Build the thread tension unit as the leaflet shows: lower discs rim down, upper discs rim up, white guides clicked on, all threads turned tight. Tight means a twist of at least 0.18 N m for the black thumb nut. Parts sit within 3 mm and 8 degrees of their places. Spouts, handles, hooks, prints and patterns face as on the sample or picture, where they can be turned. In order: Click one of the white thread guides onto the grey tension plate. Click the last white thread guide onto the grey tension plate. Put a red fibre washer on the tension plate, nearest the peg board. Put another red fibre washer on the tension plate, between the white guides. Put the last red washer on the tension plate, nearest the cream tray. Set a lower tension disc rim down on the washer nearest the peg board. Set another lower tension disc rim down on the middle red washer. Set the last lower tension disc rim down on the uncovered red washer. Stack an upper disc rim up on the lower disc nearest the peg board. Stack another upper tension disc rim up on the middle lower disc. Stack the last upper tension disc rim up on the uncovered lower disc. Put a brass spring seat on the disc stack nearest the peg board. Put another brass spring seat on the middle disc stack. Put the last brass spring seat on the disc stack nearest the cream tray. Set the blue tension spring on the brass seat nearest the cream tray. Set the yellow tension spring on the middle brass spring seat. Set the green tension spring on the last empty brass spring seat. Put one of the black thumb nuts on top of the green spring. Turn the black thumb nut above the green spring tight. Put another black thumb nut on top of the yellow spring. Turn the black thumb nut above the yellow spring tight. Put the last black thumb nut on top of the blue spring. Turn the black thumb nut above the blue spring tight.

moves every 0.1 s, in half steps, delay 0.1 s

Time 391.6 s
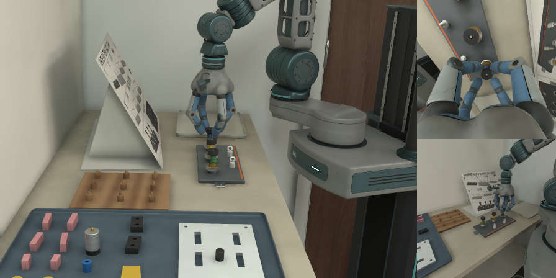C518 R507605598500600499443500582034t500474657i527500657m500527657r473500657e561502627

R500500500500390500500
R500500500500390500500
R500500500500390500500
R500500500500390500500
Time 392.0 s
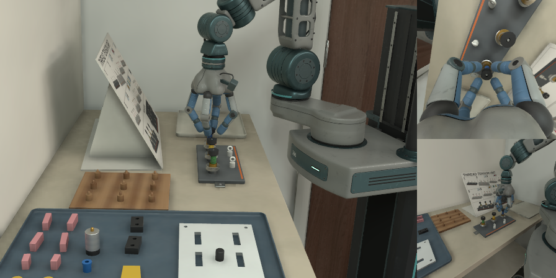C518 R507605598500600499401500515034t500474657i527500657m500527657r473500657e561503627

R500500500500390500500
R500498500499390502500
R500498500499388502500
R501500498501388503500
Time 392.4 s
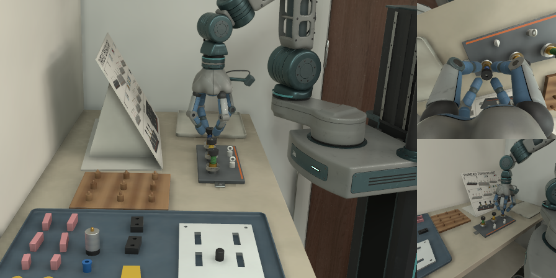C518 R507605598500600499416500447034t500474657i527500657m500527657r473500657e561503627

R501500498502390501500
R500500500500390500500
R499500502500390500500
R500500500499390502500
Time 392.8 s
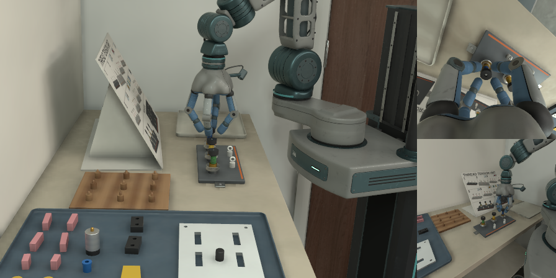C518 R507605598500600499492499400034t500474657i527500657m500527657r473500657e561503627

R500500500499390502500
R500500500502388501500
R500500500502388501500
R501500498500390500500
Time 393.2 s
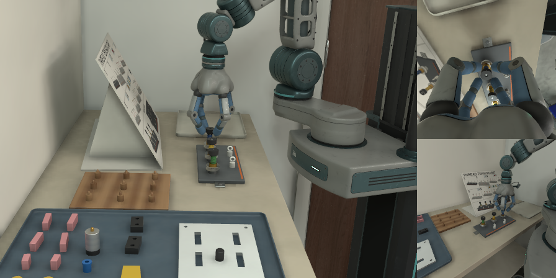C518 R507605598500600499567499426034t500474657i527500657m500527657r473500657e561503628

R500500500499390502500
R500500500499390502500
R500500500500398500500
R500500500500434500500
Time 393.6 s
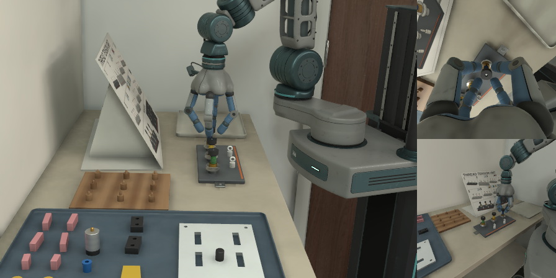C518 R507605598500600499600500498034t500474657i527500657m500527657r473500657e561503628

hold
hold
hold
R500500500500506500500t500504500i497500500m500495500r504500500
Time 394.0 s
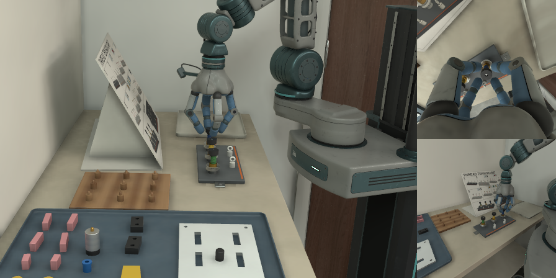C518 R507605598500600499596500527034t500474657i527500657m500527657r473500657e561503628

R500500500500514500500
R500500500500530500500t500504500r504500500
R500500500500550500500t500504500i497500500m500495500r504500500
R500500500500576500500t500504500i497500500m500495500r504500500
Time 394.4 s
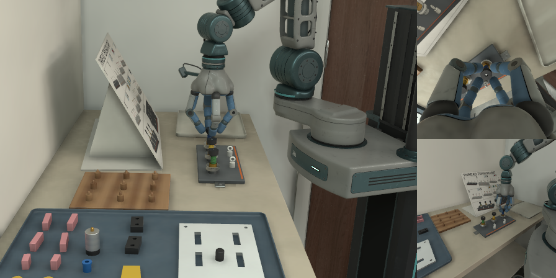C518 R507605598500600499599500516026t500477657i524500657m500522657r477500657e561503628

R500500500500596500500t500504500i497500500r504500500
R500500500501604498500t500499500i497500501m500500499r504500500
R500500500501608498500i497500501m500500499r499500500e498502506
R500500500500608500500i496500501
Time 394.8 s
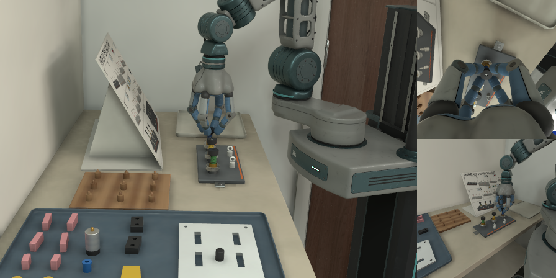C518 R507605598500600499592500462021t500479658i522500657m500520658r480500657e561503627

R501500503500608500500t500504499i496500498m500495498r505500498
R498500499501608498500t500509496i490500494m500488495r513500494
R498500499500608500500t500513494i484500490m500481491r520500490
R500500500500608500500t500513494i482500490m500481491r519500491
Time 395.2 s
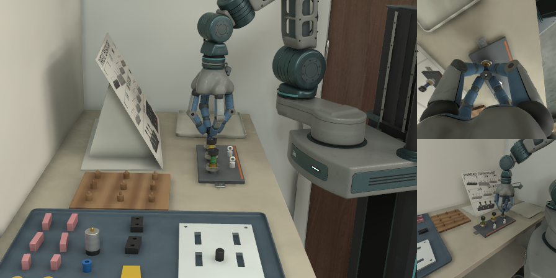C518 R507605598500600500528500404021t500480657i520500658m500520657r480500657e561503628

R500500500498610499500t500512495i484500491
R500498500498610499500
R500498500500608500500t500511495
R500500500501608498500
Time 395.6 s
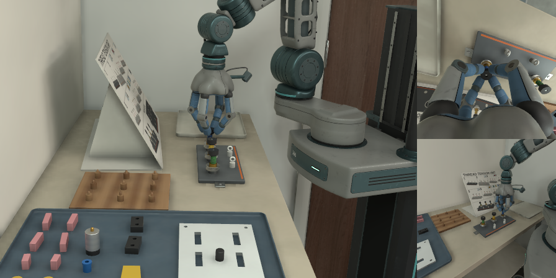C518 R507605598500600499450499413019t500481657i519500657m500519657r480500657e561503628

R500500500499608497500
R502500501498608499500
R502500501500608500500
R502500501501608498500
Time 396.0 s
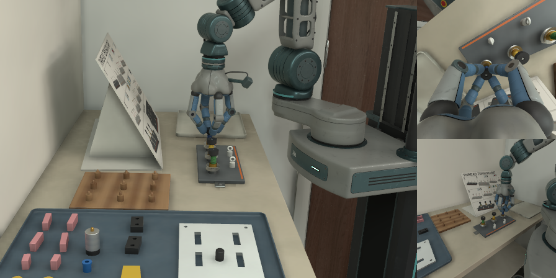C518 R507606598500600499403499475019t500481657i519500657m500519657r481500657e561503627

R502500501499608497500i484500492m501481490
R502500501498608499500
R502500501500608500500e501502504
R502500501501608498500
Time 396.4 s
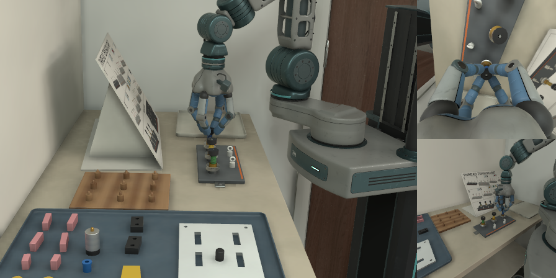C518 R507606598500600499415500552019t500481657i519500657m500519657r481500657e561502627

R502498501500608500500
R502500501500608500500m501481490
R502500501500608500500i484501492m501481490
R502500501498608499500m502481490
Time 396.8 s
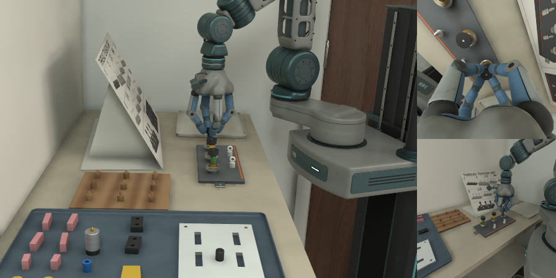C518 R507606598500600500477500597019t500481657i519500657m500519657r481500657e561503627

R502500501498608499500m502481490r518501491
R502500501500608500500i485501492m502481490r518501491
R501500498501602498500i485501492m502481490r518501491
R500500500500564500500i485501492m502481490r518501491
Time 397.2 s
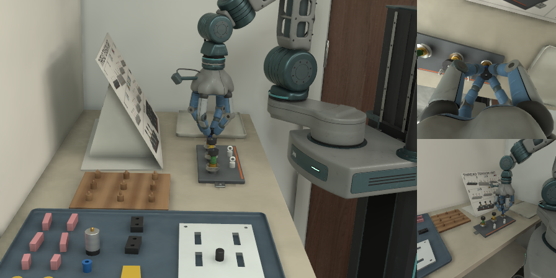C518 R507606598500600499554501584019t500481657i519500657m500519657r481500657e562503626

R500498500500524500500i485501492m502481490r518501491
Rt500510495i488501494m502484491r515501492
Rt500509496i490501495m502486493r513501493
Rt500506497i493501497m502490495r510501496
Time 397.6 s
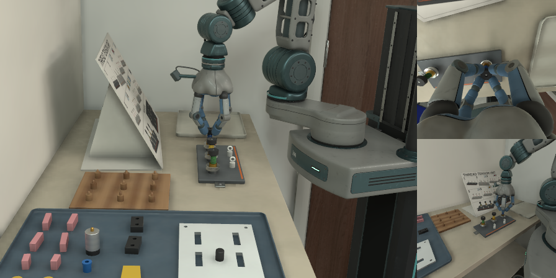C518 R507606598500600499576500565019t500481657i519500657m500519657r481500657e562503625

R500500500500494500500t500502499i497500499m501496499r503500499
R500500500500490500500t500499500i501500500m500501500r499500500
R501500498500478500500t500497500i503500500m500503500r497500500
R501500498500462500500t500495500i505500500m500505500r495500500
